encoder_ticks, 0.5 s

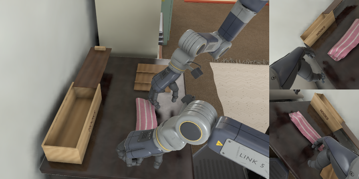R joints 23 23 -72 107 8 -91 36, 392 6 30, -17 -5 -98, 94 30 -18, 46, tips 15 16 125, 24 77 125, 6 77 125, -10 40 66, -22 39 60. L joints 84 61 -97 111 50 -58 15, 459 287 75, 0 0 -100, -97 25 0, 68, tips 15 -6 125, 24 -88 125, 6 -88 126, -10 -40 66, -22 -39 59. Torso joints 522. Base. Camera 443 651 626, 7 -76 -64, -100 -10 0
2313,2313,1229,3267,2137,1017,2457,46,15,16,125,24,77,125,6,77,125,-10,40,66,-22,39,60,3006,2737,942,3310,2618,1386,2223,68,15,-6,125,24,-88,125,6,-88,126,-10,-40,66,-22,-39,59,522,0,0,2048

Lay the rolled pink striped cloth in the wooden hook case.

2267,2364,1273,3308,2135,957,2508,62,15,8,125,24,85,125,7,85,125,-10,40,66,-21,39,59,2937,2690,936,3340,2509,1334,2341,68,15,-5,125,24,-88,125,6,-88,126,-10,-40,66,-21,-39,59,522,0,0,2048
